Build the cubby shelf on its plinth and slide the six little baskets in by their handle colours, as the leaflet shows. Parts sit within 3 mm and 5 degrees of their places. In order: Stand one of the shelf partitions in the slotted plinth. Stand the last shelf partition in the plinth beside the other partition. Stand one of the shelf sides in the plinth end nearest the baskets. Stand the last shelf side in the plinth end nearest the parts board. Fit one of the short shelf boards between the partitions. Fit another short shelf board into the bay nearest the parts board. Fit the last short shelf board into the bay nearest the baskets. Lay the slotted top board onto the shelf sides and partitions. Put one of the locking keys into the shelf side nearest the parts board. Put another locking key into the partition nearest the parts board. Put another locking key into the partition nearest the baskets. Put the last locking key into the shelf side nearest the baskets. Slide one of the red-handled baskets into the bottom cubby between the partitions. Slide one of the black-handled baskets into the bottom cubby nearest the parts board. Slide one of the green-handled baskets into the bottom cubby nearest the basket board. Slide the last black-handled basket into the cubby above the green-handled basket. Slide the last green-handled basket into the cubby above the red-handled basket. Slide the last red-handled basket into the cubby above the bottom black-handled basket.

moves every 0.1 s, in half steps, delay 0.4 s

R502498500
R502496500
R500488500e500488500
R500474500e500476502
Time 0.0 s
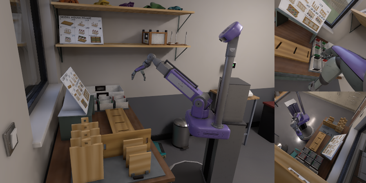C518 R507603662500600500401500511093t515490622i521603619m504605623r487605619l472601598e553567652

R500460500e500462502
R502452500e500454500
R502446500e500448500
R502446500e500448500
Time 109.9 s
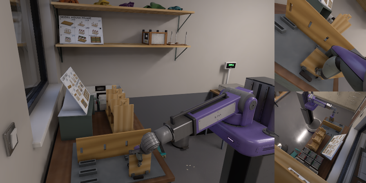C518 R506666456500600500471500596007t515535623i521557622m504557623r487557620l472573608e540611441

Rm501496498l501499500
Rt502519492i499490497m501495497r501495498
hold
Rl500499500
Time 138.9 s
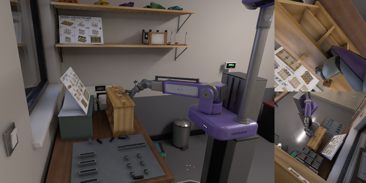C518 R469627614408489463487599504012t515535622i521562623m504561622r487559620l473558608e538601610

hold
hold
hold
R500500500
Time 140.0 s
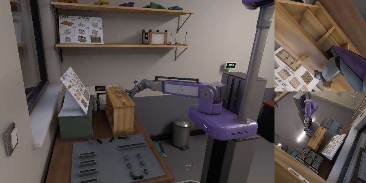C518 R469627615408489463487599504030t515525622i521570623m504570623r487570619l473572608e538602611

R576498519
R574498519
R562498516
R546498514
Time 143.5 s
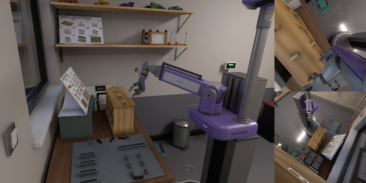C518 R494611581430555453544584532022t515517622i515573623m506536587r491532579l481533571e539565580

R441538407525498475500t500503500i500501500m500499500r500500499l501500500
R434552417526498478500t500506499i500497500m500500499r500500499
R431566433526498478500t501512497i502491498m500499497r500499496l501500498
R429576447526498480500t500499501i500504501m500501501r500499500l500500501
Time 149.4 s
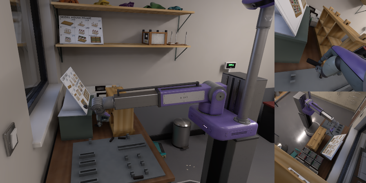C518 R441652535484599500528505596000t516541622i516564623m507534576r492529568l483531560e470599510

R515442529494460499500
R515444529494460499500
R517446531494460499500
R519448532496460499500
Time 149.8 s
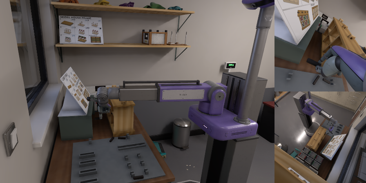C518 R442640539489599492500508600000t516541622i516564623m507534575r492529568l483531560e477588517

R521452532496460501500t500506498r500500498
R521454530496460501500t500507498i501493499l501500500
R523458531496460501500t500506498
R525460533496460501500t500508497i501492499m500499498r500500497
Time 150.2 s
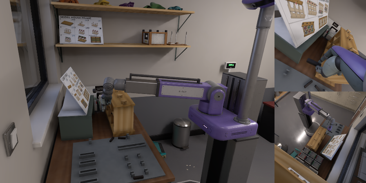C518 R445628545493599485472513595000t516541622i516564623m507534575r492529568l483531560e485577527

R526464534496460501500t500508497i501494499
R526468534495460503500
R528472534495460503500t500510496i501493498m500499498r499500497
R530474535497460503500t501511495i501491498m500499497l500500499
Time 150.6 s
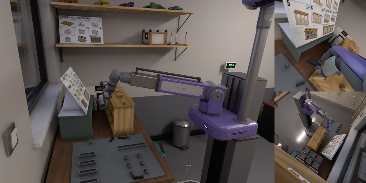C518 R450619551498598481447515583000t515541622i516564622m507534575r492529567l483531559e493569537

R530478535497460503500t501512495i501489498
R532484535497460505500t501513495i502487497m500500497r500500497
R532490535497460505500t501514494i502484496l501500500
R533494533497460505500i502485496m500500498
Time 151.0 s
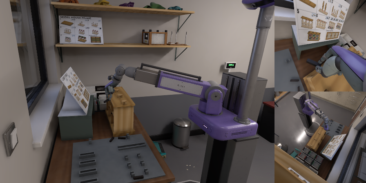C518 R455613558503597478425517564000t515541622i516564623m507533574r492529566l483531559e501564549

R531498533497460505500
R531502531496460507500
R531506531496460509500
R532512529496462509500
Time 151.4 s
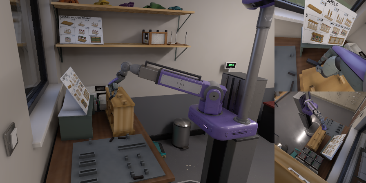C518 R461609565506597477410515540000t515542622i516563622m507533571r492529565l483531557e508562561

R530518528496462509500
R528522526496462509500
R528526526496460509500
R525532523496464509500
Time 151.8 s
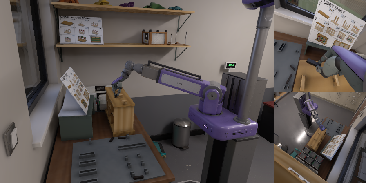C518 R467610571508597477401511512000t515542622i516563622m507533571r492529565l483531557e514564573

R518536517496472507500
R512530509497484503500
R505516503500494502500t502512495i502488497l501500500
R502504500t501507497i501493498
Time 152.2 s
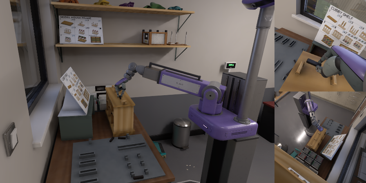C518 R473614577508597476401504485000t515542622i516563622m507533571r492529565l483531557e518569584

R502498500500500500500t501506498i500494499m500499500l501500501
Rm500500502r499501500l501500502
R502500499l501500503
R504504493498508500500m500500502
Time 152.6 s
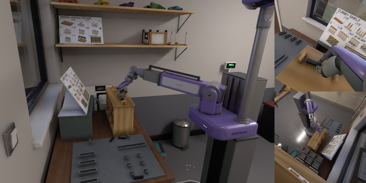C518 R476620579507597475404500471000t515542622i516563622m507533571r492529564l483531557e519575590

R507506489496516499500
R508504485496512499500
R508500485
R504498484
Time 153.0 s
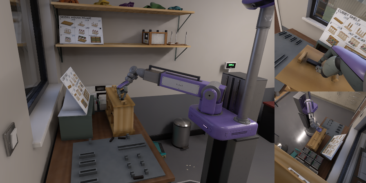C518 R476620579507597475404500471000t515541622i516564622m507533572r492529565l483530558e519575590

R503498486
R502498490
R503498497
hold
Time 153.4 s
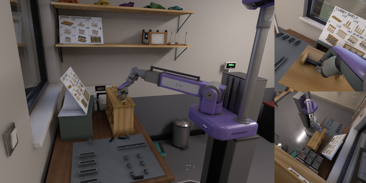C518 R477621577506596472402500478000t515541622i516563622m507533572r492530566l483530558e522576587

hold
hold
hold
hold
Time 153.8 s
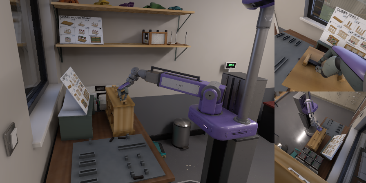C518 R477621575506596472402500478000t515541622i516563622m507533572r492530566l483530558e522576585

R500500498
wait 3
R502500490
R504500483500498500500
R505498479
R505498479498496500500t501508497i501494499r500500499
R508500477
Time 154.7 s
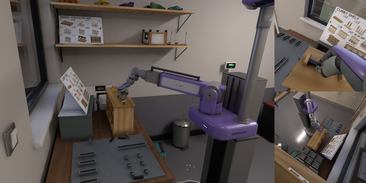C518 R477621575506596472402500478000t515541622i516563622m507533572r492530566l483530558e522576585

R507500479i501495499
R503498486500498500500
Rt500507498m500500501
Rt500506498
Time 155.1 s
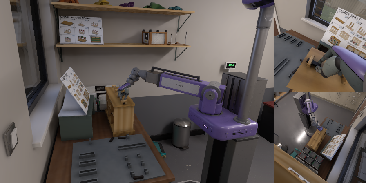C518 R478621571507596472403500477000t515541622i516563622m507533572r492530566l483530558e523576583

hold
hold
Rt500503499i500497500r500500499l500500501
Rt500501500i500501500m500500499r499500500l499500500
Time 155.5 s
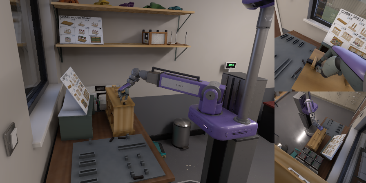C518 R479621568507596472403500475000t515541622i516564622m507533573r492530566l483530559e523576580

Rt500499500m500500499r499500500l501500500
Rt500499500m500500501r501500500l501500500
Rt500499500i500501500m500500501r501500500l501500500
Rt500499500
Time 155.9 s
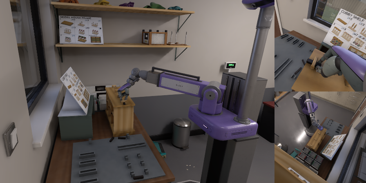C518 R479621568507596472403500475000t515541622i516565623m507533573r492530566l483530559e523576581

Rt500494500i500505500m500500501l500500501
Rt500490499i500507500m500500506r499500503l500500504
Rt500489499m500501505l500501508
Ri499503500m500500507r499500503l500501506
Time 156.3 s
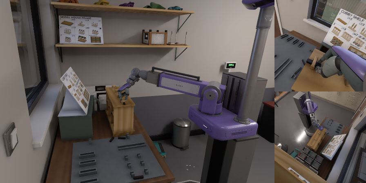C518 R479621568507596472403500475000t515539623i516566623m507533573r493530567l483530558e523576581

Rt500496500i499500500m500500506r499501503
R502484499i499498500m500501506r500501503l500501502
R502456499r500501503l500501502
R503438488501504496500i500497500m499501502r500501503l500501502
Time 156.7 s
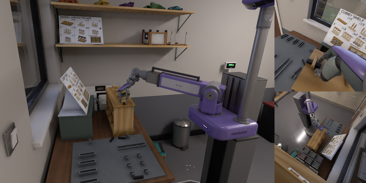C518 R479621568507596472403500475008t515529622i516572623m507533578r492530570l482530563e523576581

R505438470501510490500i500497500m499501502r499501503l500501502
R510456447502518484500m500501502l500501502
R515480423502524478500m500502502r500500502l500501502
R517502409505528474500
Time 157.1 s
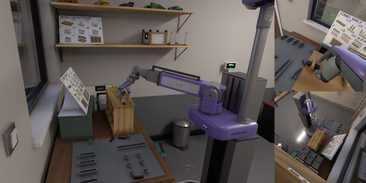C518 R479616568507596472403500476011t515527622i515571623m507534584r492531574l482531566e524573580

R516512407505530474500r500500501
R516518405505530474500l501500502
R516522405504530476500
R514526405506532477500
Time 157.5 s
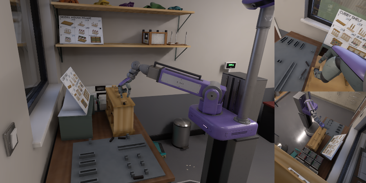C518 R482609556516595472401513489010t515527622i515568623m506536586r491532577l481532568e524564570

R514530405508534477500l500500501
R515534403509534480500
R517536403511534482500
R519538402512534485500
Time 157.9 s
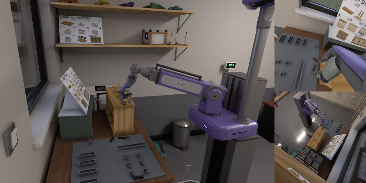C518 R486613536526592471405530511010t515527622i515568623m506536587r491532578l482532570e524564549

R521542402512536486500
R525544403513536489500
R527548404515536491500
R531550405516536496500
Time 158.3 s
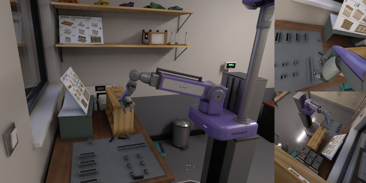C518 R489620516532590471416541536010t515527622i515568623m506536587r491532578l482532570e523568528

R533554403516536500500
R534556408518536503500
R536560408519534505500
R535564410521534507500
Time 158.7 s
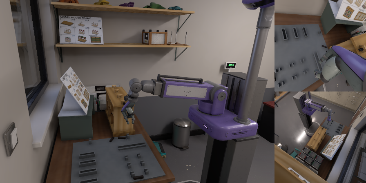C518 R494630496531591473432541560010t515527622i515568623m506536587r491532578l482532570e524574505

R534564414520532509500
R533566418519532513500
R533568420521530516500
R532572422521530516500
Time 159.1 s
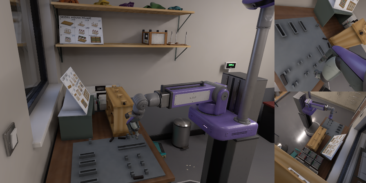C518 R501642477522595479448530580010t515527622i515568623m506536587r491532578l482532570e529585482

R530580425519528515500
R524580440515524512500
R514568462511516507500
R506546483503508503500
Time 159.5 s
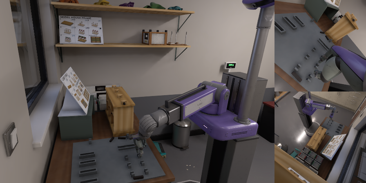C518 R508657460509599491465512593010t515527622i515568623m506536587r491532578l482532570e535598459

R503520497
hold
hold
hold
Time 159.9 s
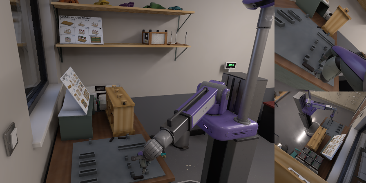C518 R512672449500600501479499598010t515527622i515568623m506536587r491532578l482532570e538615441

hold
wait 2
R499498504
hold
hold
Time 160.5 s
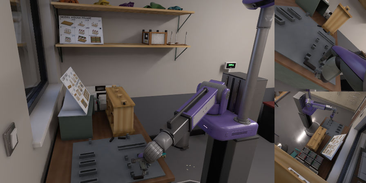C518 R512674449500600500479500598010t515527622i515568623m506536587r491532578l482532570e538617440

hold
R501518502
R500536502t500501500i500497500
R500542502t500505500i501494499
R500534502i501494499
R501520504t500504500i500497500
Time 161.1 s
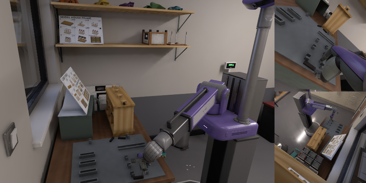C518 R512674449500600500479500598010t515527622i515568623m506536587r491532578l482532570e538617441

Rt500504500i500501500
Rt500504500
Rt500504500i500498500
Rt500504500i501496499
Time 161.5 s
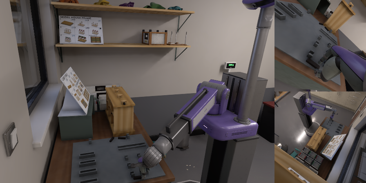C518 R512681449500600500479500598004t515530622i516563622m506536587r491532578l482532570e538624440

Rt500504500i501495499
Rt500502500i499500500
Rt500505498i500497500m500500499r500499499l501500500
Rt501510496i501491498m500498496r500499496l501499497
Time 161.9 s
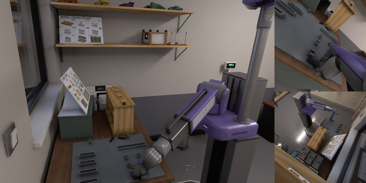C518 R512682450500600500479500598000t515535622i516563622m506536587r491532578l482532570e538624441

Rt502513494i503485496m500498496l502499496
Ri502486496m500498496r500499496
Rt501515494i502485495m500498496r500499496l502500496
Rm500498496r500499496l501499496
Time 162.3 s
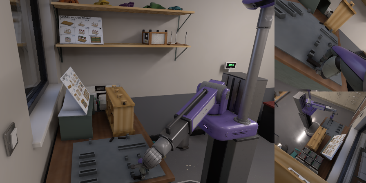C518 R512682450500600500479500598000t515537622i516562622m506536587r491532578l482532570e538624441

Rt502515495m500499496r500499496l501499496
Ri502486496m501499496r500499496l501499496
R502484500500498500500m501499496r500499496
R502462500m500499496r500499496l500500498
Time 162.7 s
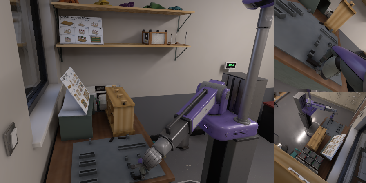C518 R512682450500600500479500598000t515538621i516560622m506534582r491530574l483531565e538624441

R497438514498494500500m500499496r500499496l500501498
R485418535492488498500m500499496r500500496
R473414559488480497500
R462422575488476499500m500500497r500500497l500500499
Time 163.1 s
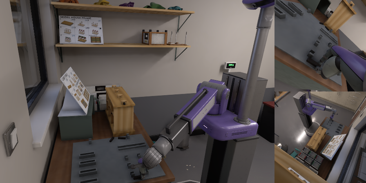C518 R512681450500600500479500598000t515538622i516560622m507533577r492529570l484530560e538624441

R454432583488474499500
R449438588488472499500
R448442590488472499500m500501498r500501497
R446444591489472501500
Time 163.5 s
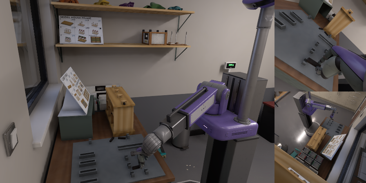C518 R509667455502600495471505596000t515538622i516560622m507532573r492529566l483531557e538610449

R446446591491474502500
R448448592493474504500
R449446594495474505500
R451446595495474505500
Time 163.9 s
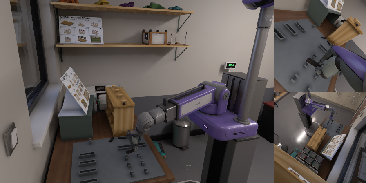C518 R499654472505599487454514588000t515538622i516560622m507532571r492528565l483531556e533597470

R453446593497472503500
R459446595499472504500
R465444596499472506500
R473444598500470506500
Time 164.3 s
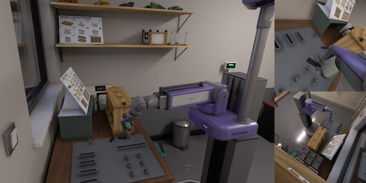C518 R488642490507598482438518576000t515538622i516560622m507533570r492529564l483531556e528588490

R481444600502468507500
R486444602504468507500
R492446603505468505500
R494450604505470505500
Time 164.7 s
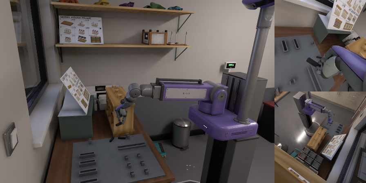C518 R479631510508598482424518562000t515538622i516560622m507533570r492529564l483531556e523579509

R492454605505470505500
R489460607505470505500
R486466610505472505500
R484472611505472503500
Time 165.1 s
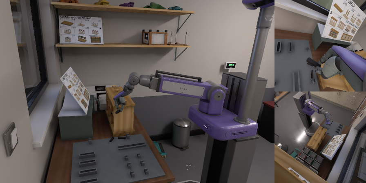C518 R475620530508599485411514543000t515538622i516560622m507533570r492529564l483531556e522571529

R481478613503474503500
R480482612503474503500
R480488612505474505500
R483494613505472505500
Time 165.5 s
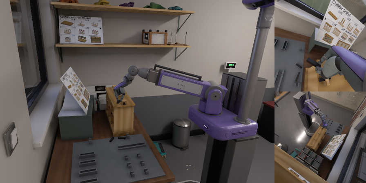C518 R473612552507599489403510524000t515538622i516560622m507533570r492529564l483531556e521565549

R487500614505472505500
R492506613505470505500
R496520611506470508500
R502536604506470508500
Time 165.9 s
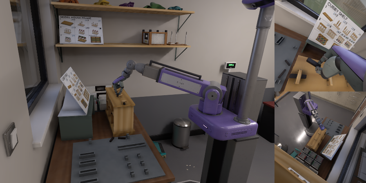C518 R468608576506600493400507505000t515538622i516560622m507533570r492529564l483531556e515562572

R503546583506476508500
R504552550503484505500
R503542521
R503522505502498500500
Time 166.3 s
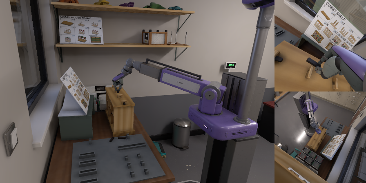C518 R465610599503600497401503484000t515538622i516560622m507533570r492529564l483531556e512563595

hold
hold
hold
hold
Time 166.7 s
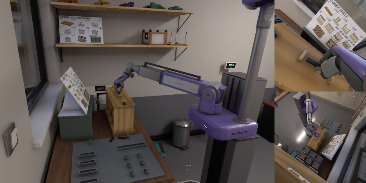C518 R466620612500600499404500472000t515538622i516560622m507533570r492529564l483531556e511572608

hold
R500498498
R501498496
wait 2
Rt503515494
hold
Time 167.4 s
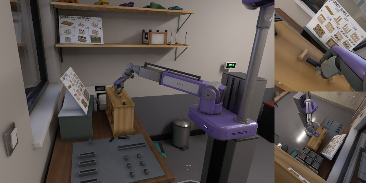C518 R466620611500600500404500472000t515538622i516560622m507533570r492529564l483531556e512573608

hold
R502502492499506498500
R503504486497512497500
R504504483497510497500
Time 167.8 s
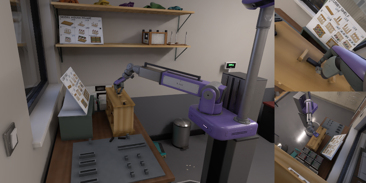C518 R466620611500600500404500472000t515538622i516560622m507533570r492529564l483531556e512573608

R506500483
R506498485
R505498487
R502498490
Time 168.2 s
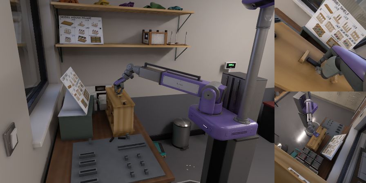C518 R466621609501600499403501477000t515538622i516560622m507533570r492529564l483531556e512573606

hold
hold
hold
R504500491
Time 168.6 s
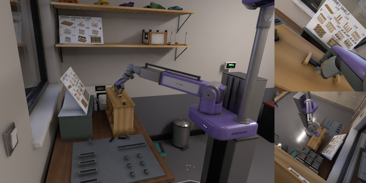C518 R467621607502600498403501477000t515538622i516560622m507533570r492529564l483531556e513573603

R506500483
R508498477500498500500
R506498477
R505498479500498500500
R507500481
